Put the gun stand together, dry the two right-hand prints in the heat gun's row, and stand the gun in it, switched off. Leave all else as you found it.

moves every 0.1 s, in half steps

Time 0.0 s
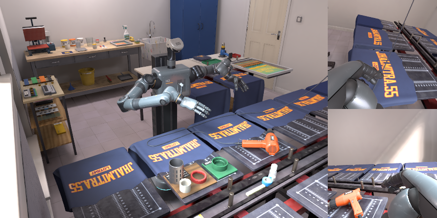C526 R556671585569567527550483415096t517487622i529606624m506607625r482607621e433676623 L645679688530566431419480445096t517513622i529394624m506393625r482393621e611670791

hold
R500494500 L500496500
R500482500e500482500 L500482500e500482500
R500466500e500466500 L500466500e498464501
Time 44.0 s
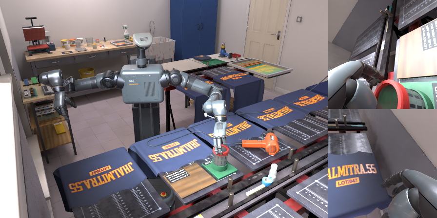C526 R364662563532591525482532407071t517487622i529605624m506544575r487540567e335653649 L574698528523597492534500594093t516508623i529398624m506398625r487459561e586665642

L522456507502490499500m500495500r500501505
L541466515504482499500i500498500
L562482521504472499500r500500502
L579496526506466498500r500500501
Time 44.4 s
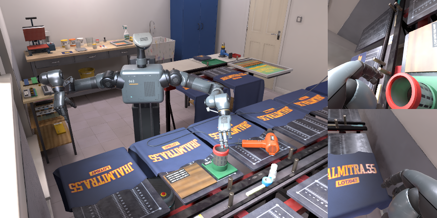C526 R364662563532591525482532407071t517487622i529605624m506544575r487540567e335654649 L580691531525597496525498597096t517513622i529393623m506393625r487460566e587661643

L583502526505464496500
L583502526505462496500
L583502526507462495500
L584502528506464494500
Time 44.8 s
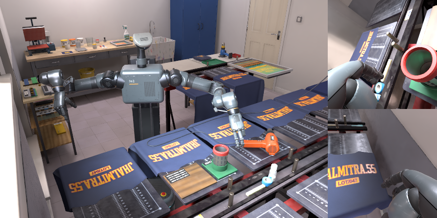C526 R364662563532591525482532407071t517487622i529605624m506544575r487540567e335654649 L600691537526596508494493600096t517513622i529395624m506393625r487460566e587660646

L584502528506464494500
L584504528505464496500
L584504528505464496500
L583504533504464494500
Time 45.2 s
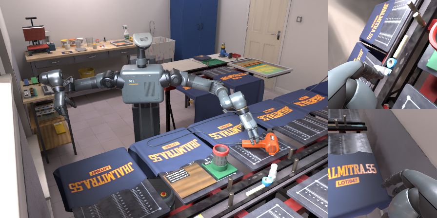C526 R364662563532591525482532407071t517487622i529605624m506544575r487540567e335654649 L616692543525595518471490595096t517513622i529395624m506393625r487460566e588658646

L582506541502464493500
L582512552499464492500e502494518
L582518560499464490500
L580518565497464491500
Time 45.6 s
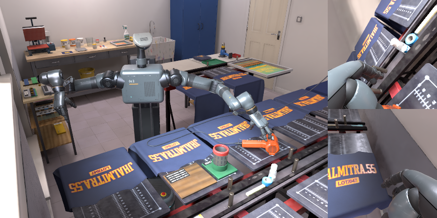C526 R364662563532591525482532407071t517487622i529605624m506544575r487540567e335653649 L634693552524594525446491584096t517513622i529395624m506393625r487460566e588657649

L580520567497464491500
L580518567497466491500
L580518567496466489500
L580520567496464489500
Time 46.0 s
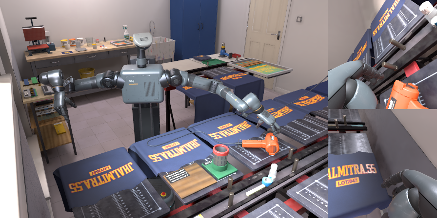C526 R364662563532591525482532407071t517487622i529605624m506544575r487540567e335653649 L654698568523593529423499564096t517513622i529395624m506393625r487460566e587660653

L578520566497464491500
L572516560499468490500
L554512545499476492500
L535508528498486494500e501496497
